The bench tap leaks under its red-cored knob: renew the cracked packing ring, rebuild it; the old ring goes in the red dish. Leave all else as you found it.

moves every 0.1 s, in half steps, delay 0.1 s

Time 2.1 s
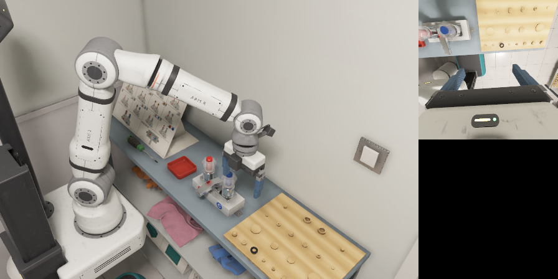C538 R528688442501600500567499426110e440598447

hold
hold
hold
hold
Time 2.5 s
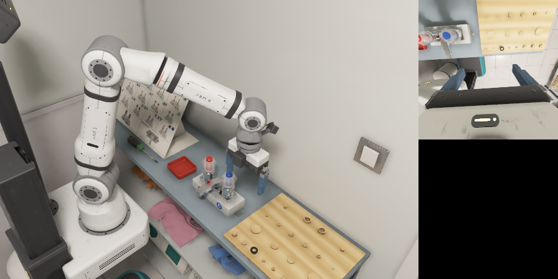C538 R530688443501600500567499426110e443598450

hold
R496502511500500500460 B500500500
R487504525500500500460
R477510551500500500460
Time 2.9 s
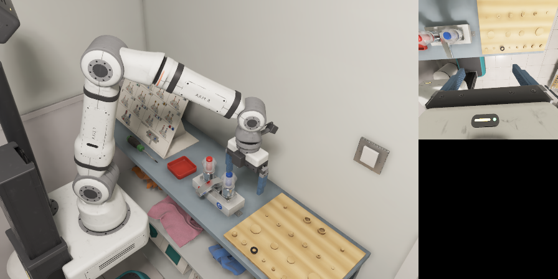C538 R530688445501600500567499426106e443598450

R466514573500502500460
R457520591500502500462
R453522602
R453522607
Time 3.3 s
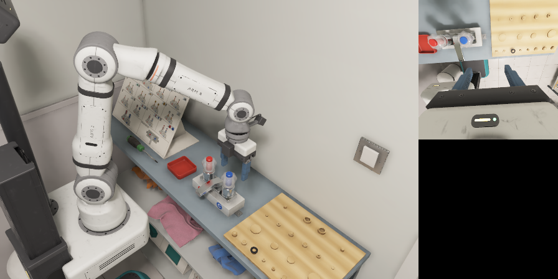C538 R523691460501600499566499425070e438597453

R450522608
R450522608
R451522606501502503500
R456522597
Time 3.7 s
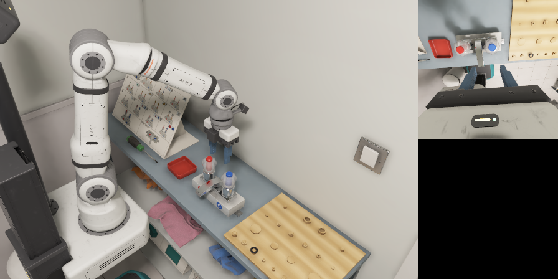C538 R512696481501600499566499425054e433596456

R462520587
R471514564
R483508541
R493504519
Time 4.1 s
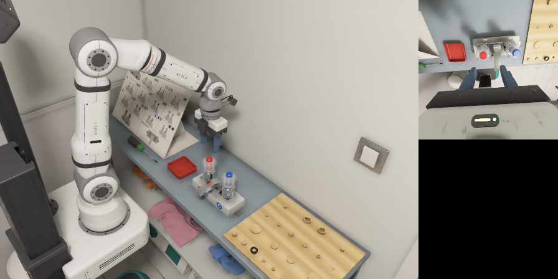C538 R505699497500600499566499425054e434597459

hold
hold
hold
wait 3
R500504500500500500478
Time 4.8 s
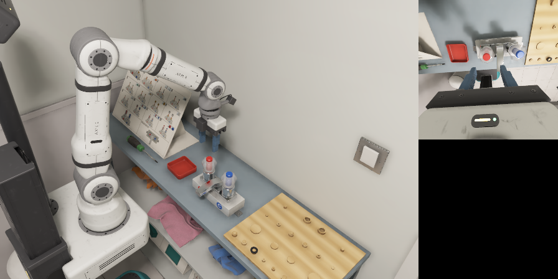C538 R505700499500600500566500425054e434597459

R501512503
R503524507
R504536509
R504546509
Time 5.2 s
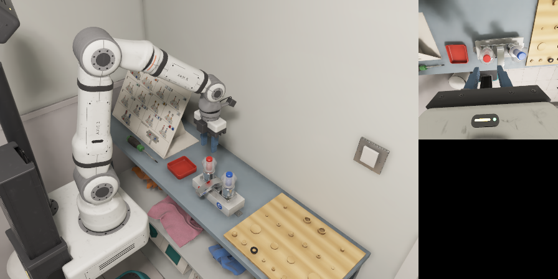C538 R505703499500600500566500425036e435597460

R503552507500502500500
R501550505
R502544504
R502534501
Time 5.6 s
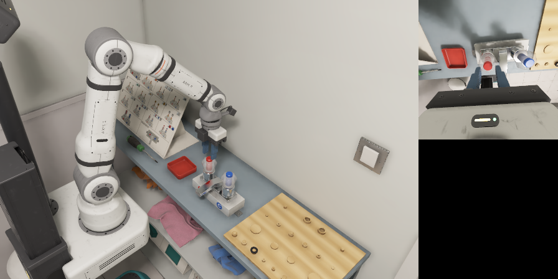C538 R506713501500600500565500424032e441598464

R500524500
R498514499
R500506500
hold
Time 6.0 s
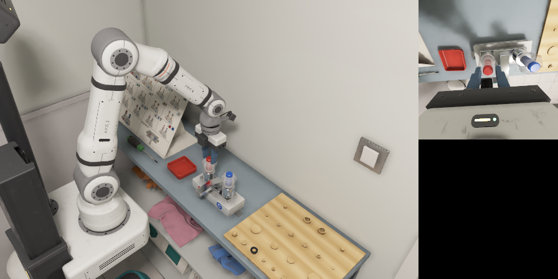C538 R506717501500600500565500424032e444599466

hold
R500502500500500500468
hold
hold
hold
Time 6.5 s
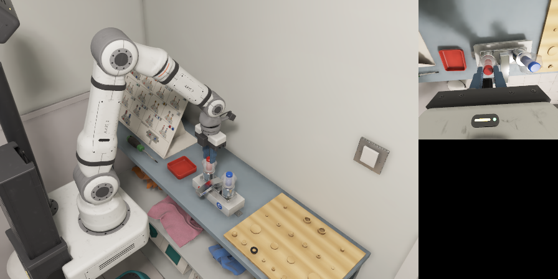C538 R506717501500600500565500424023e444599466

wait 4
R500494500
R500482500
R501460498
R504446498
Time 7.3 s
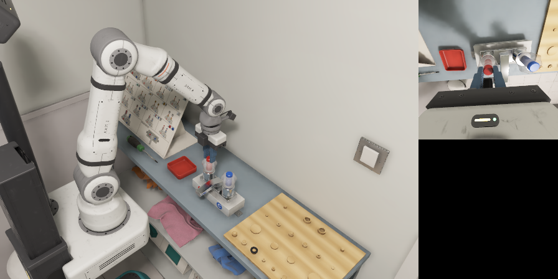C538 R506716501500600500565500424022e444599465

R515444490
R533454480
R555478466
R575502452
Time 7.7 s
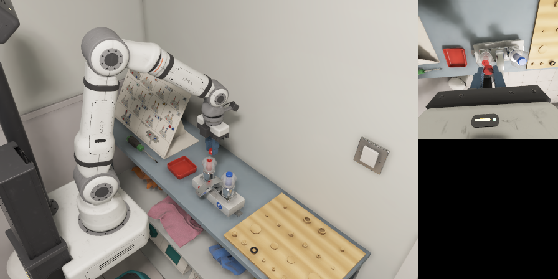C538 R509706499500600500565500424022e440598462

R588520443
R594528440
R594536440
R593544441
